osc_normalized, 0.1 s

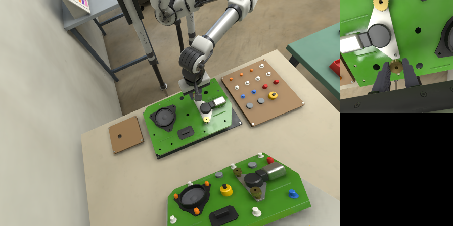R 638 -58 92, -1 0 -100, -3 -100 0, 25. Base. Camera 964 -179 705, -44 -2 -90, 37 91 -20

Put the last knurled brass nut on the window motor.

[0.005, 0.003, -0.046, 0.000, 0.000, 0.000, 1.00, 0.000, 0.000, 0.000]
